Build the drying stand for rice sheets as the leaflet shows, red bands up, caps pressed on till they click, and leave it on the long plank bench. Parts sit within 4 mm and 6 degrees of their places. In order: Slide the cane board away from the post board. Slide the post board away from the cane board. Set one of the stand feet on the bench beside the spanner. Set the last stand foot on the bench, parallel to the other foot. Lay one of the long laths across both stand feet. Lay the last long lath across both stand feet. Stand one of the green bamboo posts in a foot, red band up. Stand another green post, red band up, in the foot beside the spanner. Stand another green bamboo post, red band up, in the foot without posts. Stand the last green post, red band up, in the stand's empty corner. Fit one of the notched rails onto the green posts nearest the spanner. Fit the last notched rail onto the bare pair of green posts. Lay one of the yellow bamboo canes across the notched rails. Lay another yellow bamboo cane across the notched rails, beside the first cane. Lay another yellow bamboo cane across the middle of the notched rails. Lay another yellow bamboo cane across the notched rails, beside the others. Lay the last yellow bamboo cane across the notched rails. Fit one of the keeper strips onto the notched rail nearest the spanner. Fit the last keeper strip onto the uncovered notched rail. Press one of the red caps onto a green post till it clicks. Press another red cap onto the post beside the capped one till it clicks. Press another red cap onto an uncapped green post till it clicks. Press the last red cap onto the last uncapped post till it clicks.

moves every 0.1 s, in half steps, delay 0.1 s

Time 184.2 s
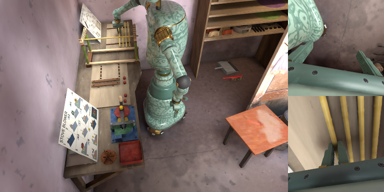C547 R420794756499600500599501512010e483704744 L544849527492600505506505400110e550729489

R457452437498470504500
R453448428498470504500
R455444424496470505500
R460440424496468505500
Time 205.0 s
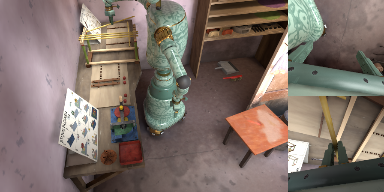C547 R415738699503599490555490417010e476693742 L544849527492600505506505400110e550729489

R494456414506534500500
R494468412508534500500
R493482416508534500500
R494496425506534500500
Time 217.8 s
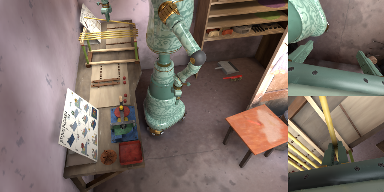C547 R410729693501600497531502595010e472674733 L544808527492600505506505400110e569689496

R509498428502464499500
R510512443502466501500
R505524461502470501500
R503532476502476501500
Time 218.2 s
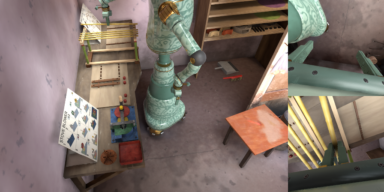C547 R412730678501600500504500600010e466677726 L544808527492600505506505400110e569689496

R503534489501484502500
R501524498
R501510502
R501500502500500500500
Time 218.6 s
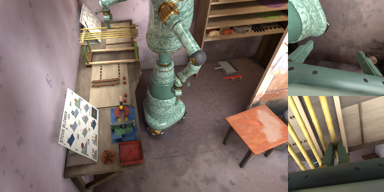C547 R412737676500600500494500600010e466681724 L544808527492600505506505400110e569689496

hold
hold
R496504499
R491510499
R494514500
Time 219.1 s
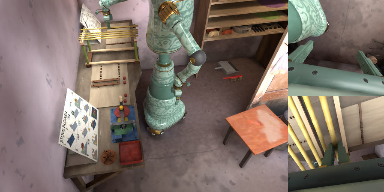C547 R412737676500600500494500600010e466681724 L544808527492600505506505400110e569689496

R500516500500498500500
R502516499
R500516500
R500510500
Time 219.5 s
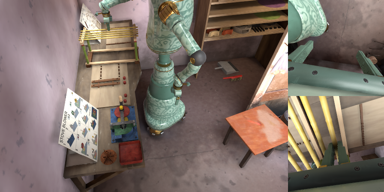C547 R411741676501600500493500600010e466683723 L544808527492600505506505400110e569689496

hold
hold
R500500500500500500511
hold
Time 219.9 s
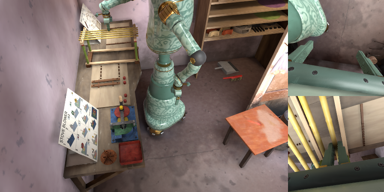C547 R411742676501600500493500600010e466684722 L544808527492600505506505400110e569689496

hold
hold
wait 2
R500484500
R500468500
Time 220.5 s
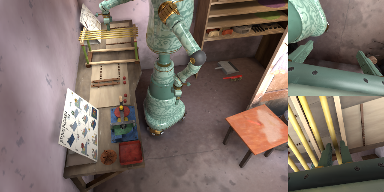C547 R411742676501600500493500600021e466684722 L544808527492600505506505400110e569689496

R499458498499504502500
R498454499499508502500
R498458501499510502500
R498468501499510502500
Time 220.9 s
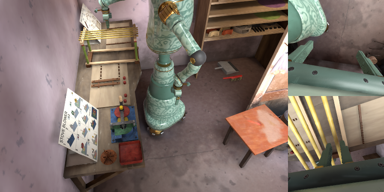C547 R410732676499600500497500600021e465680724 L544808527492600505506505400110e569689496

R498482499
R500494500
hold
hold
B500500501
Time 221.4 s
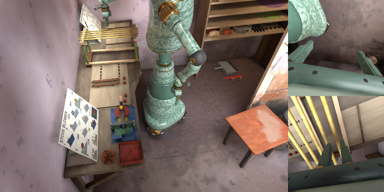C547 R410729676498600499501501600021e465678725 L544808527492600505506505400110e569689496

B501503508
B502508520
B504513534
B505518546
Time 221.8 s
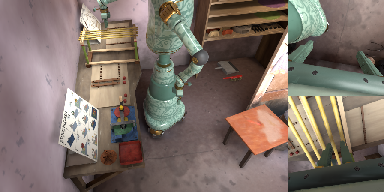C547 R407729669498600499496501600021e461678721 L547808526492600504510505401110e572689495

B505522557
B506526565
B506528570
B506528571
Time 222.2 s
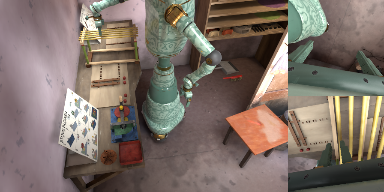C547 R398729634498600499478501598021e443678698 L562808519491600503528505404110e590689494

B507527569
B506525565
B505523558
B505519547
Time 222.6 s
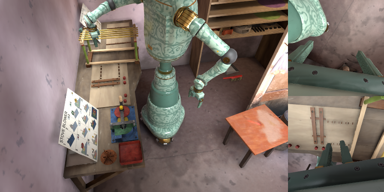C547 R396729594498600499458501591021e426678665 L580808516491600501548505412110e614689498

B504514535
B502508521
hold
hold
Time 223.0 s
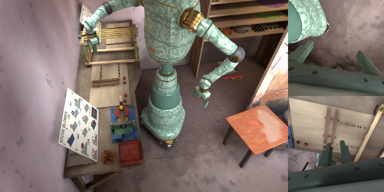C547 R398729576498600499450500587021e420678647 L588808515491600500555506417110e625689501

hold
hold
L500500498
hold
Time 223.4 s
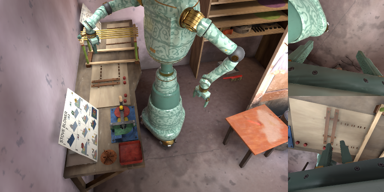C547 R398729577498600498450501587021e420678647 L588808516491600500555505417110e625689501

hold
hold
hold
R498522500500504500500
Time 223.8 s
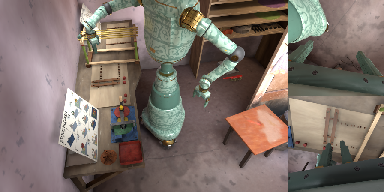C547 R398729577498600498450501587021e421678647 L588808516491600500555505417110e625689501

R496548499500508500500
R494572499500512500500
R495586497500516500500
R495594495500520500500
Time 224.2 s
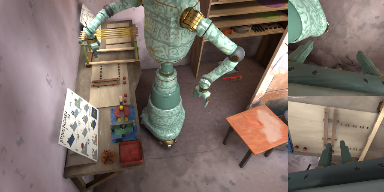C547 R397741577499600499457501590021e422682646 L588808516491600500555505417110e625689501

R496596493500524500500
R496596491500524500500
R496596489500524500500
R496594491500524500500
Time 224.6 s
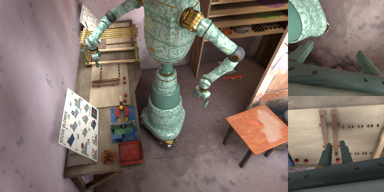C547 R396763575500600500473500596021e426692640 L588808516491600500555505417110e625689501

R497586493500522500500
R497568495500516502500
R499548498500510502500
R499524498
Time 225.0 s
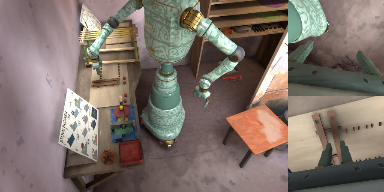C547 R395780574501600500487500599021e430699632 L588808516491600500555505417110e625689501

R498506500500502502500
hold
hold
R516512500500500500523
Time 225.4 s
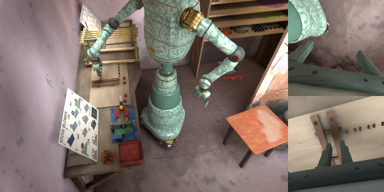C547 R395782574500600500489500599021e431700630 L588808516491600500555505417110e625689501

R534526502
R546538505498500500500
R546544506
R532546505
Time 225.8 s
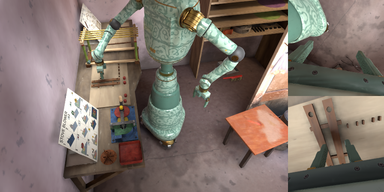C547 R403789575500600500489500599044e433703632 L588808516491600500555505417110e625689501

R516544502
R504540501
R502532500
R500518500
